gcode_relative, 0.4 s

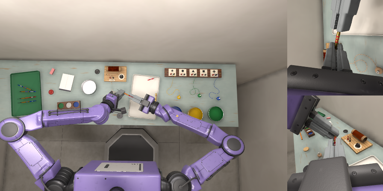R 461 -29 157, 42 89 -18, 91 -42 5, 5. L 481 24 153, 59 -41 -69, -69 19 -70, 6. Base. Camera 341 -89 1169, 13 -1 -99, 2 -100 1

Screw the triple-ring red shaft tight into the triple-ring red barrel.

T1 G91 G1 X-0.4 Y0.7 Z0.4 A-8.2 B-16.3 C4.4 S14.7
T2 G91 G1 X0.0 Y0.0 Z0.0 A0.0 B0.0 C0.0 S0.0
